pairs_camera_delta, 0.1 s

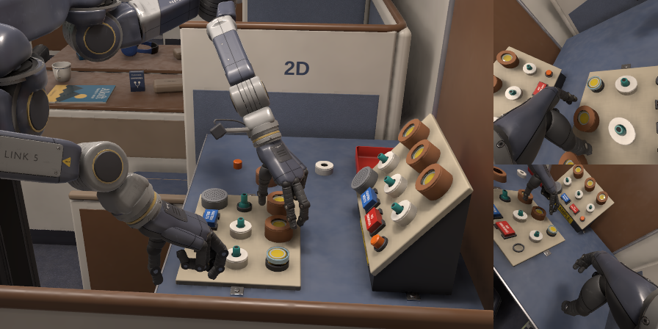R -95 166 923, -1 89 46, 96 -12 25, 68, tips 15 5 124, 24 88 126, 6 88 126, -10 40 66, -22 39 59. L 65 93 1207, 0 89 46, -63 -36 69, 90, tips 14 6 124, 23 -99 126, 6 -100 125, -10 -41 61, -22 -40 56. Base. Camera 699, 0 -89 -46

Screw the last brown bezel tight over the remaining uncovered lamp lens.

R: position x=+0 y=+0 z=+0 rotation rx=-0.1 ry=+0.0 rz=+0.0 grip=+1 thumb thumb_x=+0 thumb_y=+0 thumb_z=+0 index index_x=+0 index_y=+0 index_z=+0 middle middle_x=+0 middle_y=+1 middle_z=+0 ring ring_x=+0 ring_y=+0 ring_z=+0 little little_x=+0 little_y=+0 little_z=+0 | L: position x=-3 y=-28 z=+37 rotation rx=+0.2 ry=-7.7 rz=-3.8 grip=-3 thumb thumb_x=+1 thumb_y=+0 thumb_z=+0 index index_x=+1 index_y=-2 index_z=-1 middle middle_x=+0 middle_y=+2 middle_z=+0 ring ring_x=+0 ring_y=+0 ring_z=+2 little little_x=+1 little_y=+0 little_z=+2 | base forward=+0 left=+0 turn_left=+0.0
